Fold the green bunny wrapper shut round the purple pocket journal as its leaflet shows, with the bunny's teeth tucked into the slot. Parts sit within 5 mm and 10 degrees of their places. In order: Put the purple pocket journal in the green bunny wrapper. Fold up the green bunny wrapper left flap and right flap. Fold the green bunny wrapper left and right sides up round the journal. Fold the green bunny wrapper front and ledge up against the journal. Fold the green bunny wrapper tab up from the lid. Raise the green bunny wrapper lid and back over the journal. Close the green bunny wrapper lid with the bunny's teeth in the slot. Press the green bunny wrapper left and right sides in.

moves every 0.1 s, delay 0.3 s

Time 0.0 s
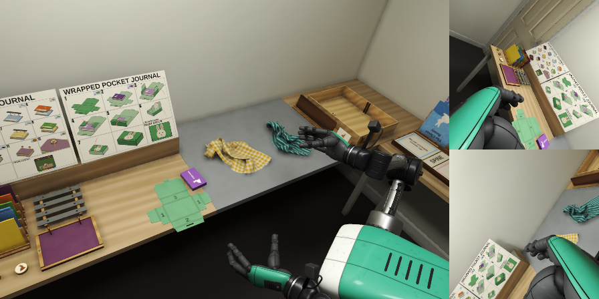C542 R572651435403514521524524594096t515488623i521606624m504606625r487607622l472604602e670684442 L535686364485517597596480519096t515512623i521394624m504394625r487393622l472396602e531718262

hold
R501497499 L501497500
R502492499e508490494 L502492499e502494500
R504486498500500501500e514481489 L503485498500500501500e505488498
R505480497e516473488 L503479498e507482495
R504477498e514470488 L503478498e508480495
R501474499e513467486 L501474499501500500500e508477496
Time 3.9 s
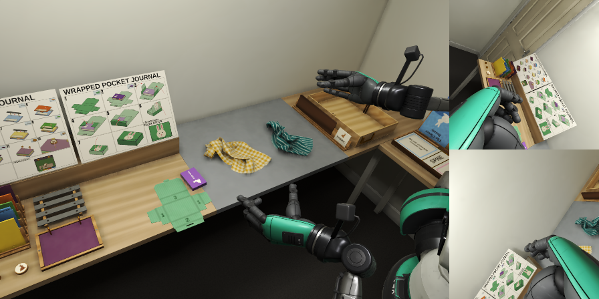C542 R572601435403514521524524594096t515488623i521606624m504606625r487607622l472604602e691613419 L535636364485517597596480519075t515512623i516395624m505450597r488451602l475441604e548669254

L500499500l501500495
Lr500500499l501500498
Ll501500498
B502501499
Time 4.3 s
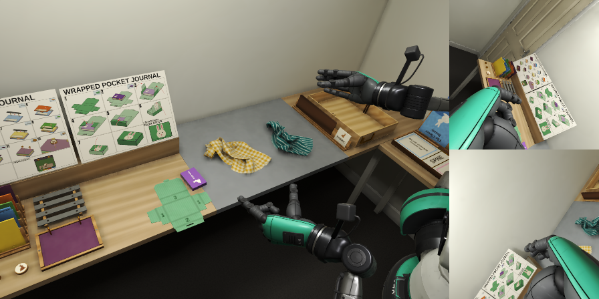C542 R572601435403514521524524594096t515488623i521606624m504606625r487607622l472604602e691613419 L535636364485517597596480519072t515512623i515395624m506456575r490460567l479462562e548669254

B505503496
R499500500 Ll500500499 B509505492
B514506488
B518508485
B521510483
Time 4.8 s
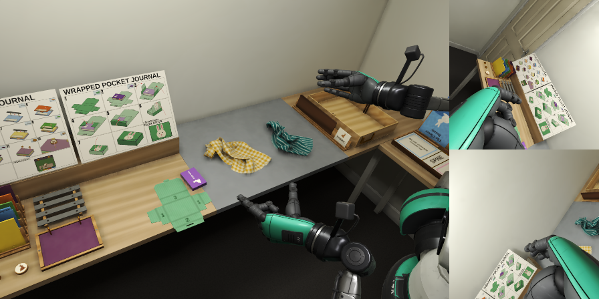C542 R572601436404514522525525594096t515488623i521606624m504606625r487607622l472604602e689613418 L534635366486517598596480517072t515512623i515395624m506456575r490460566l479461561e545669255

B525512480
B529514477
B531515474
B534516472
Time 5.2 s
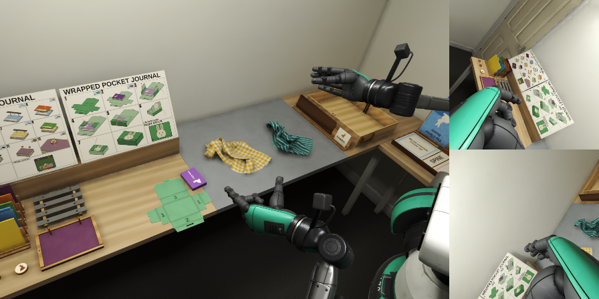C542 R568601440405514527530525592096t515488623i521606624m504606625r487607622l472604602e684613416 L525636372491517598597480512072t515512623i515395624m506456575r490460566l479461560e531669261

B537517469
B540518467
B541519466
B543520465
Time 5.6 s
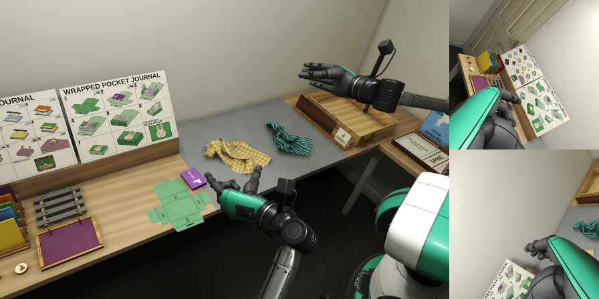C542 R561601446408514535538524589096t515488623i521606624m504606625r487607622l472604602e675613413 L513636382500517599598480504072t515512623i515395624m506456575r490460566l479461560e510669271

B544521464
B546521463
B546521462
B546521462
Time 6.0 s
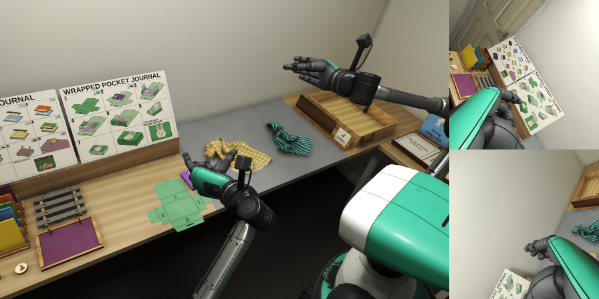C542 R553601455412514545547524585096t515488623i521606624m504606625r487607622l472604602e664613410 L499636397510517598598480493072t515512623i515395624m506456575r490460566l479461560e484669287

B546521462
B546521463
B544521464
B543520465
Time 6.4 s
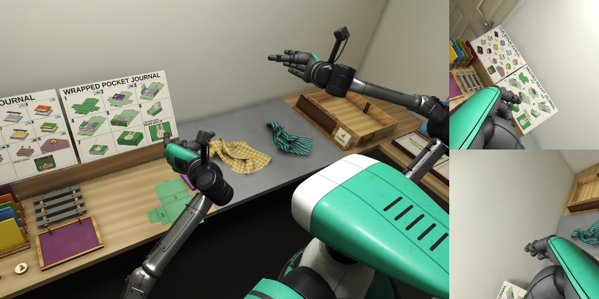C542 R547601466418514555557524579096t515488623i521606624m504606625r487607622l472604602e651613408 L486636414521517596596480482072t515512623i515395624m506456575r490460566l479461560e458669306

B541519466
B539518467
B537517469
B535516472
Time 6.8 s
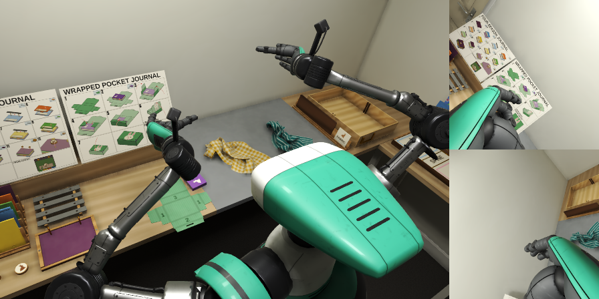C542 R541601477424514563565524572096t515488623i521606624m504606625r487607622l472604602e638613408 L475636431532517593594480472072t515512623i515395624m506456575r490460566l479461560e436669328

B532515475
B528514477
B524512479
B521510482
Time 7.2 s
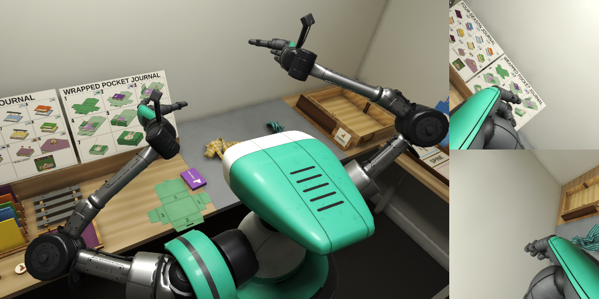C542 R538601486430514570571524566096t515488623i521606624m504606625r487607622l472604602e629613409 L468636447540517590591480464072t515512623i515395624m506456575r490460566l479461560e420669346

B518508486
B514506489
B509505492
B505503495
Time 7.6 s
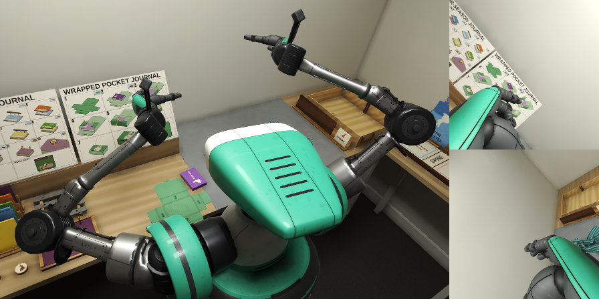C542 R536601492434514574575524562096t515488623i521606624m504606625r487607622l472604602e623613409 L464636456545517588589480459072t515512623i515395624m506456575r490460566l479461560e411669359

hold
hold
hold
hold
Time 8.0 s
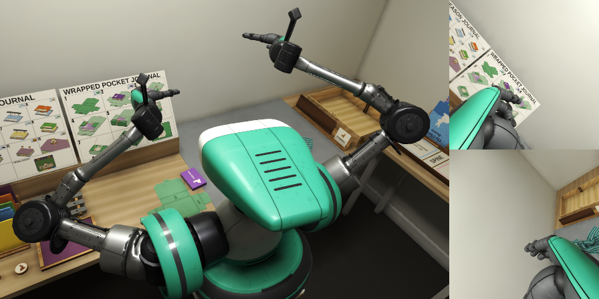C542 R536601493435514575576524561096t515488623i521606624m504606625r487607622l472604602e621613410 L463636459546517587588480457072t515512623i515395624m506456575r490460566l479461560e408669363

hold
hold
hold
hold
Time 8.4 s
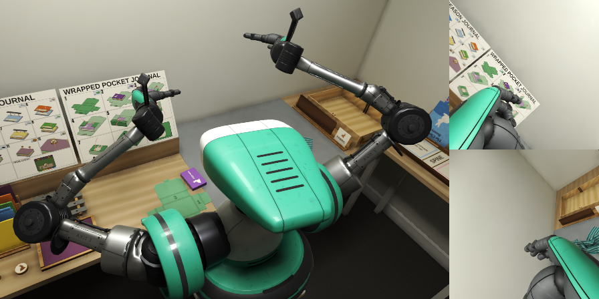C542 R536601493435514575576524561096t515488623i521606624m504606625r487607622l472604602e621613410 L463636459546517587588480457072t515512623i515395624m506456575r490460566l479461560e408669363

hold
hold
hold
hold
hold
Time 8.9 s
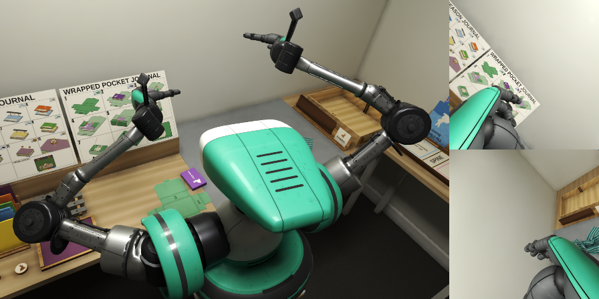C542 R536601493435514575576524561096t515488623i521606624m504606625r487607622l472604602e621613410 L463636459546517587588480457072t515512623i515395624m506456575r490460566l479461560e408669363

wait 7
L502501500499501499500
L506504500498503498500
L510507500497506497500
L514509499496508495500
L518511498495510493500
L522513497494512491500
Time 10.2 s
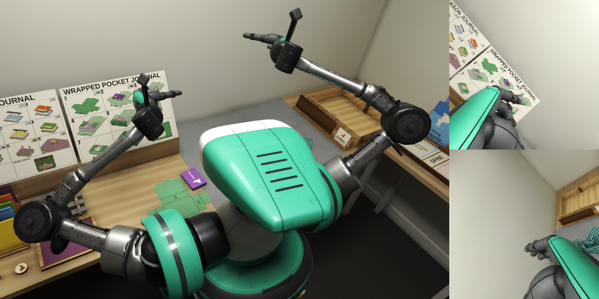C542 R536601493435514575576524561096t515488623i521606624m504606625r487607622l472604602e621613410 L466637459551518584585476454072t515512623i515395624m506456575r490460566l479461560e408670363

L525513495494514489500
L528513493493516487500
L531511490492517485500
L533508486492519482500
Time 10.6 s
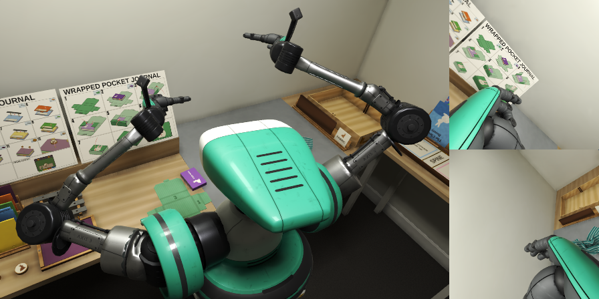C542 R536601493435514575576524561096t515488623i521606624m504606625r487607622l472604602e621613410 L476643458567516573572461442072t515512623i515395624m506456575r490460566l479461560e409673364

L533505482492520480500
L532499479491520477500e502516499
L530493477491520474500e503517499
L525487476491520471500e504520499
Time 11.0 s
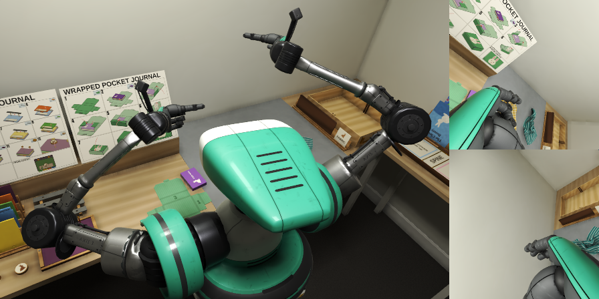C542 R536601493435514575576524561096t515488623i521606624m504606625r487607622l472604602e621613410 L491646451586502550541439432072t515512623i515395624m506456575r490460566l479461560e410680364

L519480475490520469500e505522499
L511474476489519466500e506522497
L501469479489517463500e506523495
L490466483488515461500e507525495
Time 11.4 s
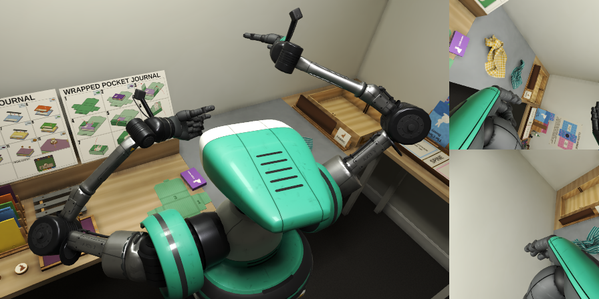C542 R536601493435514575575524561096t515488623i521606624m504606625r487607622l472604602e621614410 L503639440591467526490423437072t515512623i515395624m506456575r490460566l479461560e411688364

L479465490486513459500e509526495
L469467497485511458500e510526493
L459472504483510457500e511526491
L450480511480508457500e512527490
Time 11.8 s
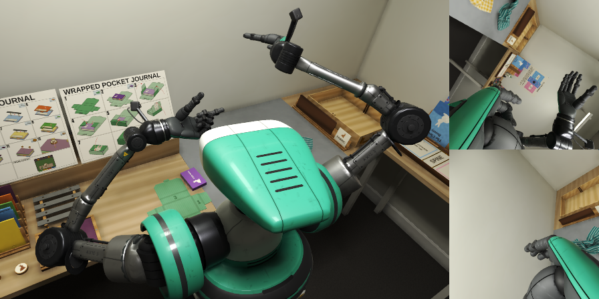C542 R536601493435514575575524561096t515488623i521606624m504606625r487607622l472604602e621614410 L499623432563424517435437457072t515512623i515395624m506456575r490460566l479461560e414698362

L444491518478506458500e513527489
L440503524477505458500e513526487
L440516529475504459500e514524486
L443529531472504461500
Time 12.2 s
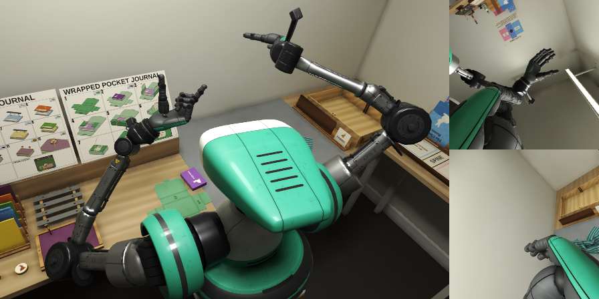C542 R536601493435514575575524561096t515488623i521606624m504606625r487607622l472604602e621613410 L476613437510407537404482479072t515512623i515395624m506456575r490460566l479461560e418709357

L448542530471505463500
L455552527471506464500e516522483
L463560523470506466500e517521483
L473566519469507469500e517518482
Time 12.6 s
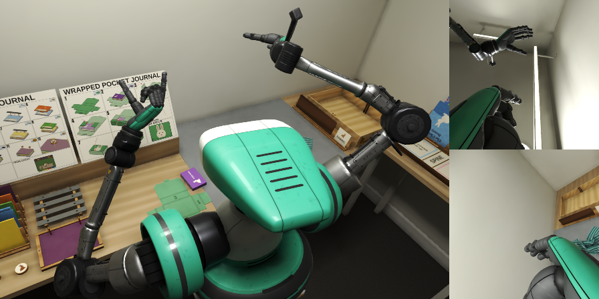C542 R536601493435514575575524561096t515488623i521606624m504606625r487607622l472604602e621613410 L449626450465437569407533483072t515512623i515395624m506456575r490460566l479461560e424717350

L482569513470509471500e517516481
L489571506471510473500e517515480
L494571500471510475500e517514480
L498571494471510476500e518512481
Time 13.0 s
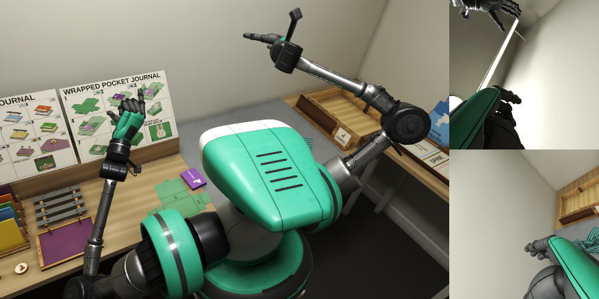C542 R536601493435514575575524561096t515488623i521606624m504606625r487607622l472604602e621613410 L435656458456493590429564471072t515512623i515395624m506456575r490460566l479461560e431725342

L500570487472510478500e519511479
L501570479473511480500e519510478
L501567473475511483500e519508478
L500561469477510485500e519507480
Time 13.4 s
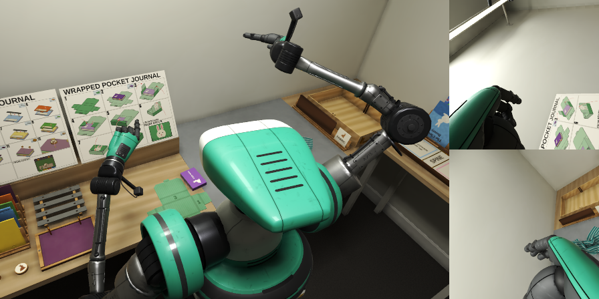C542 R536601493435514575576524561096t515488623i521606624m504606625r487607622l472604602e621613410 L435690456478543587449571452072t515512623i515395624m506456575r490460566l479461560e439730333

L499553467480510487500e517504482
L499546466483510489500e515503483
L500538467486508490500e514502485
L500531469489507492500e512501487
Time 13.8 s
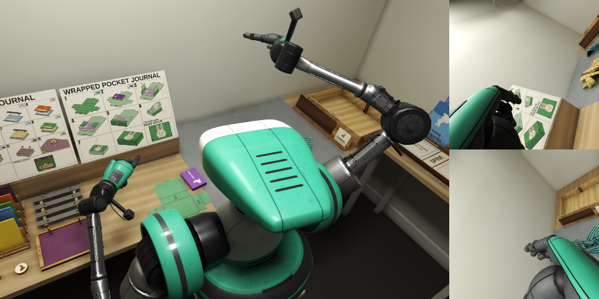C542 R536601493435514575575524561096t515488623i521606624m504606625r487607622l472604602e621613410 L437718442505572570457564437072t515512623i515395624m506456575r490460566l479461560e448734324

L500525472492507493500e510500489
L500520476493506494500e508500491
L500515480495504496500e506500493
L500510485497503497500e504500494
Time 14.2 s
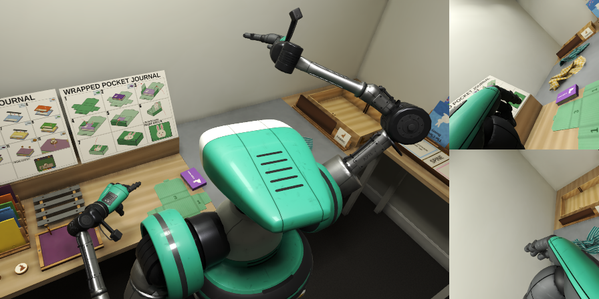C542 R536601493435514575575524561096t515488623i521606624m504606625r487607622l472604602e621613410 L438732428523579556458560432072t515512623i515395624m506456575r490460566l479461560e455734318

L500507490497502498500e502500497
L500503495498501499500e500499499
hold
hold
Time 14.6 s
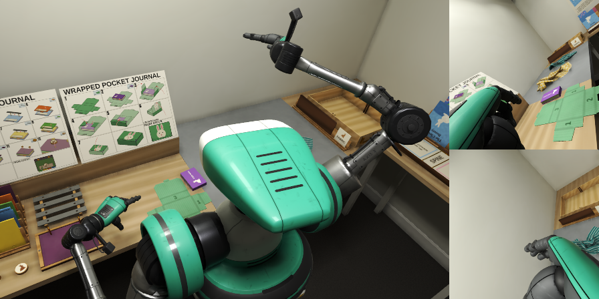C542 R536601493435514575575524561096t515488623i521606624m504606625r487607622l472604602e621614410 L439738420530581551458559431072t515512623i515395624m506456575r490460566l479461560e457734316

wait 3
R501502501499499501500
R502506503497498502500
R504511505494497505500e506505502
R505517507491495508500e509508502
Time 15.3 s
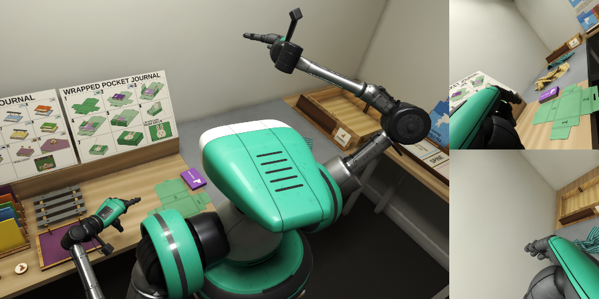C542 R536601493435514575575525561096t515488623i521606624m504606625r487607622l472604602e621614410 L439738420530581550458559431072t515512623i515395624m506456575r490460566l479461560e457734315

R505522507488493510500e513513505
R504527508486491513500e515517508
R502530508484490517500e517521509
R498531506482488521500e518525511
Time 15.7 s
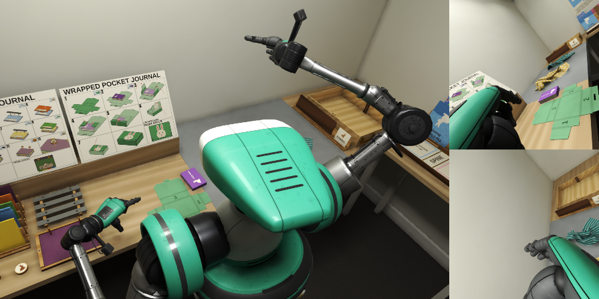C542 R537607496429516569569538562096t515488623i521606624m504606625r487607622l472604602e626618412 L439738420530581550458559431072t515512623i515395624m506456575r490460566l479461560e457734315

R494531503480486524500e519530513
R490529501479484528500e519534516
R486526499479484532500e517538518
R483521498478484536500e515542520
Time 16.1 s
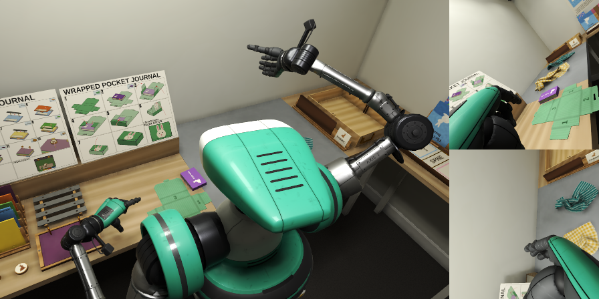C542 R537620498415511552544569557096t515488623i521606624m504606625r487607622l472604602e633629417 L439738420530581550458559431072t515512623i515395624m506456575r490460566l479461560e457734316

R480516499477485539500e511545523
R479511501476487541500e506548526
R478510504473490542500e501549527
R477511507470492542500
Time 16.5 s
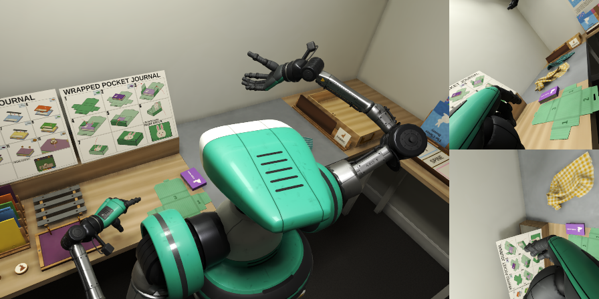C542 R530630497407480530490594532096t515488623i521606624m504606625r487607622l472604602e639646426 L439738420530581550458559431072t515512623i515395624m506456575r490460566l479461560e457734316

R474516510467494540500
R467525512463495535500e481549532
R459536511460496529500e474545532
R448546503457496521500e467541532
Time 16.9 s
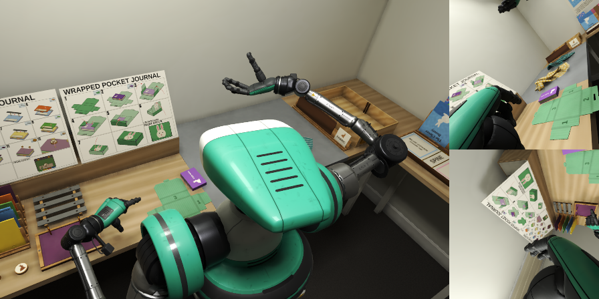C542 R521633499428441537433573487096t515488623i521606624m504606625r487607622l472604602e636668438 L439738420530581550458559431072t515512623i515395624m506456575r490460566l479461560e457734315

R439561493456495512500e462538529
R443574489458497503500e464532522
R459589496460503492500e471529513
R477596502462507485500e476530505
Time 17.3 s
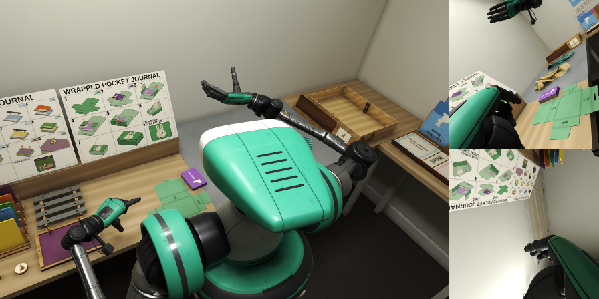C542 R502651504447452570416523451096t515488623i521606624m504606625r487607622l472604602e622687451 L439738420530581550458558431072t515512623i515395624m506456575r490460566l479461560e457734315

R486598497463506480500e477531501
R488597482465501477500e477530498
R489592462466495476500e477530495
R491580447467489477500e477529492
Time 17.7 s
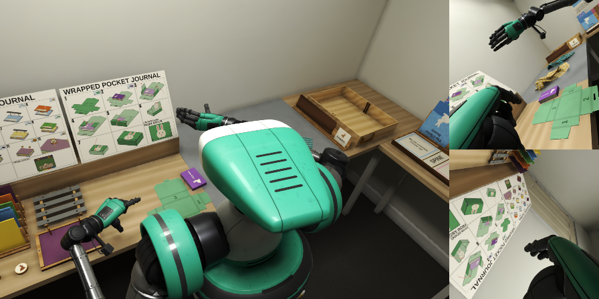C542 R486692503449507586414505449096t515488623i521606624m504606625r487607622l472604602e610701454 L439738420530581550458559431072t515512623i515395624m506456575r490460566l479461560e457734315

R495565442469485480500e478528490
R501541457474488485500e480524490
R509515491483496490500e483519492
R515498519490504493500e486513494
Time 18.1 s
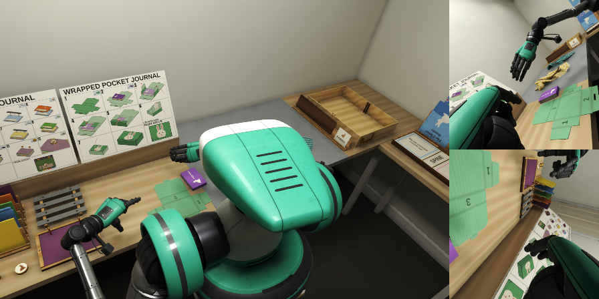C542 R482733484455563564423508437096t515488623i521606624m504606625r487607622l472604602e600714450 L439738420530581550458559431072t515512623i515395624m506456575r490460566l479461560e457734315

R517494527492507495500e488510495
R518494525493507496500e490508495
R517497520494507497500e493507495
R515498515495506498500e494506496
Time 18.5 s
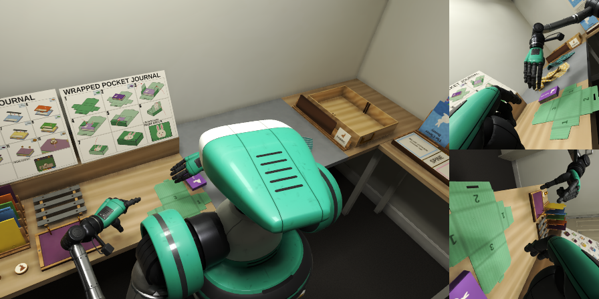C542 R487740481463581545426504433096t515488623i521606624m504606625r487607622l472604602e594720447 L439738420530581550458559431072t515512623i515395624m506456575r490460566l479461560e457734315

R512499510496504498500e495505497
R510499508497503498500e496503498
R506499505498502499500e497502499
R503500502
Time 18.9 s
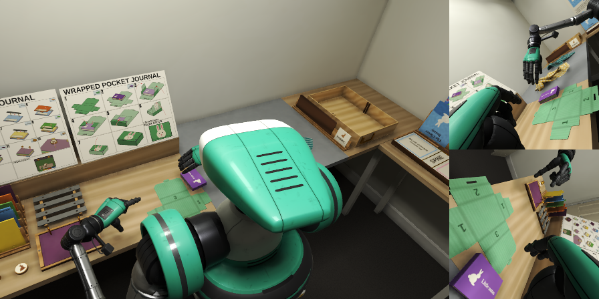C542 R494739489470587540421501439096t515488623i521606624m504606625r487607622l472604602e591723445 L439738420530581550458559431072t515512623i515395624m506456575r490460566l479461560e457734315

hold
R500499500500500500500
hold
R500500500
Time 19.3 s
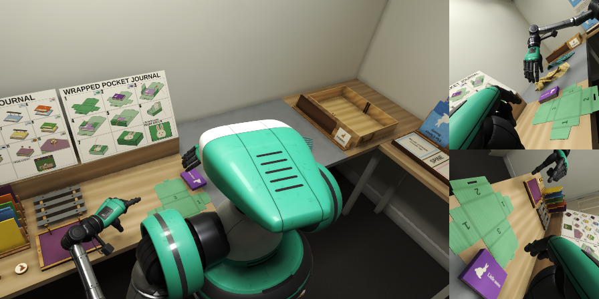C542 R496739490472588538419500441096t515488623i521606624m504606625r487607622l472604602e591724444 L439738420530581550458559431072t515512623i515395624m506456575r490460566l479461560e457734315

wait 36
R499501500
R497512500t500501500r500496500l500497502
R494524501500501500500t500509502i500496501m500497500
R492535502t500502501i500498501m500498500r500498500l500499501
R490540502499501500500t500507502i500497501m500498500r500499500l500499500
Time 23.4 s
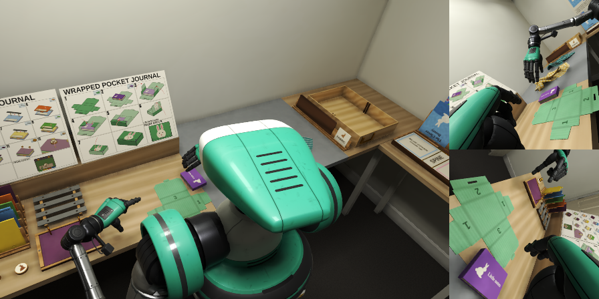C542 R496740491472588538419500441096t515488623i521606624m504606625r487607622l472604602e590724444 L439738420530581550458559431072t515512623i515395624m506456575r490460566l479461560e457734316

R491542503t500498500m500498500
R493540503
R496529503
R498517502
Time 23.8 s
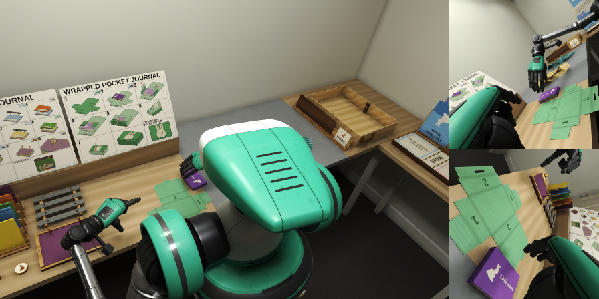C542 R492756492473589538418500442095t515494625i521603625m504604625r488603622l472600604e588727441 L439738420530581550458559431072t515512623i515395624m506456575r490460566l479461560e457734315

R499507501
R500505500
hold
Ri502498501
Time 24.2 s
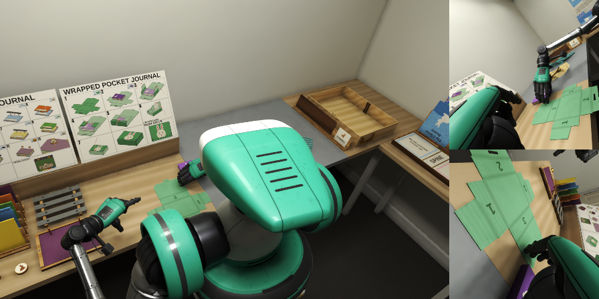C542 R491766493472588538418499442096t515492624i520603625m504603625r488603622l473598605e586729439 L439738420530581550458559431072t515512623i515395624m506456575r490460566l479461560e457734316

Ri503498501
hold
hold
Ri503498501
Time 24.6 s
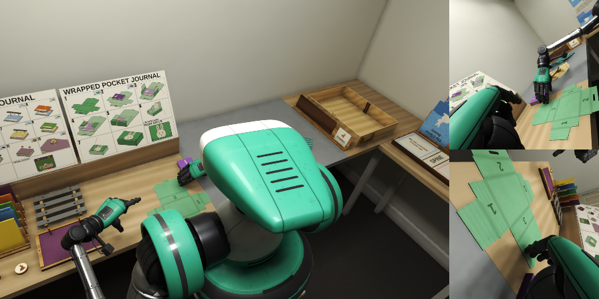C542 R490766493471588537418498442096t515491624i520603625m504603625r488603622l473598605e586729439 L439738420530581550458559431072t515512623i515395624m506456575r490460566l479461560e457734315

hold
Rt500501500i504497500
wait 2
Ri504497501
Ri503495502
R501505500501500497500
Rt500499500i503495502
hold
